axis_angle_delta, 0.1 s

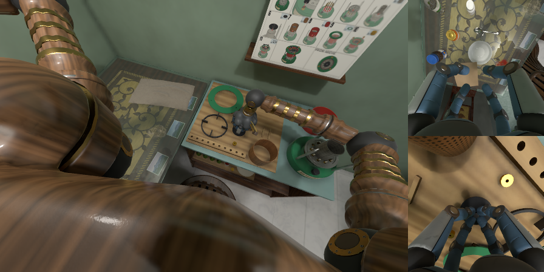R 552 -35 798, 0 0 -100, 11 99 0, 11, tips 0 -15 179, 16 0 179, 1 15 179, -14 0 179. L -7 733 1210, 0 0 -100, 88 -47 0, 50, tips 0 35 179, 35 0 178, 0 -35 178, -34 0 178. Base. Camera 92 25 1557, 39 16 -91, 37 -93 0

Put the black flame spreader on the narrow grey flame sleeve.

right position: 0.0 -0.7 0.9; gripper: 0.0; thumb: 0.0 0.9 -0.5; index: -1.1 0.0 -0.7; middle: -0.1 -1.4 -0.8; ring: 1.3 0.0 -0.7
left position: 0.0 0.0 0.0; gripper: 5.1; index: 0.0 0.0 0.0; middle: 0.0 0.0 0.0; ring: 0.0 0.0 0.0
base: 0.0 0.0 0.0
